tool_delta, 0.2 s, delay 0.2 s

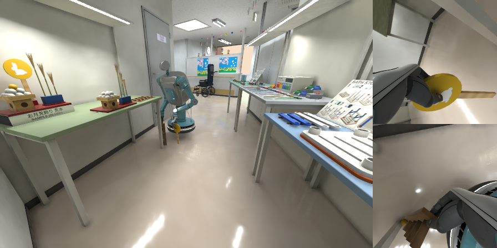R -391 766 1943, 15 60 -78, -11 80 60, 7, tips 13 32 124, 20 53 125, 4 55 125. L -144 689 1626, 39 88 -26, 59 -2 81, 3, tips 14 -35 124, 19 -53 126, 4 -54 125. Base. Camera 1036, -1 37 93, 100 1 0

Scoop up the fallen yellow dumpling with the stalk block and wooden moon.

R500499486501500500493t507533485i500479489m501494498 L500507506492504492497t502478492i500517492m501508496 B500500500
